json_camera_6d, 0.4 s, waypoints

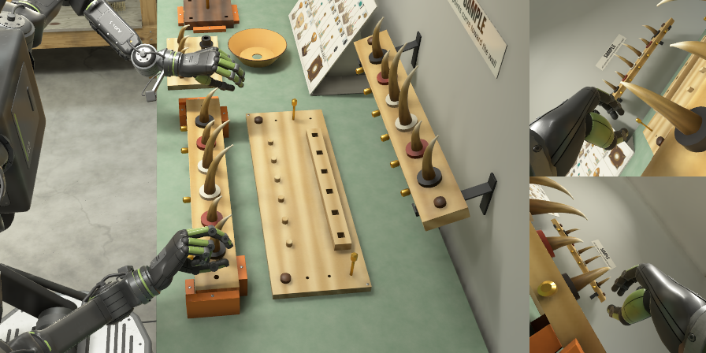R -78 143 1271, 96 9 25, 15 -96 -24, 24, tips 15 28 125, 23 67 125, 6 66 126, -10 40 66, -22 39 60. L -74 -227 1659, 79 37 48, -60 29 75, 24, tips 15 -27 124, 24 -66 125, 7 -66 125, -10 -40 66, -22 -39 60. Base. Camera 1089, 2 -73 -69
{"right": {"position": [-0.078, 0.143, 1.271], "rotation": [-0.219, -0.268, 0.938, 0.147, -0.960, -0.240], "gripper": 0.024, "thumb": [0.015, 0.028, 0.125], "index": [0.023, 0.067, 0.125], "middle": [0.006, 0.066, 0.126], "ring": [-0.010, 0.040, 0.066], "little": [-0.022, 0.039, 0.060]}, "left": {"position": [-0.074, -0.227, 1.659], "rotation": [-0.139, 0.881, -0.452, -0.595, 0.291, 0.749], "gripper": 0.024, "thumb": [0.015, -0.027, 0.124], "index": [0.024, -0.066, 0.125], "middle": [0.007, -0.066, 0.125], "ring": [-0.010, -0.040, 0.066], "little": [-0.022, -0.039, 0.060]}, "base": [0.000, 0.000, 0.000]}

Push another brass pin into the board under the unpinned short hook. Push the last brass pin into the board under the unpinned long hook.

{"right": {"position": [0.011, 0.137, 1.281], "rotation": [-0.366, -0.381, 0.849, 0.522, -0.839, -0.152], "gripper": 0.024, "thumb": [0.015, 0.028, 0.125], "index": [0.023, 0.067, 0.125], "middle": [0.006, 0.066, 0.126], "ring": [-0.010, 0.040, 0.066], "little": [-0.021, 0.039, 0.059]}, "left": {"position": [0.003, -0.224, 1.663], "rotation": [-0.195, 0.774, -0.602, -0.884, 0.127, 0.450], "gripper": 0.024, "thumb": [0.015, -0.026, 0.124], "index": [0.024, -0.067, 0.125], "middle": [0.006, -0.067, 0.125], "ring": [-0.010, -0.041, 0.065], "little": [-0.022, -0.039, 0.060]}, "base": [0.000, 0.000, 0.000]}
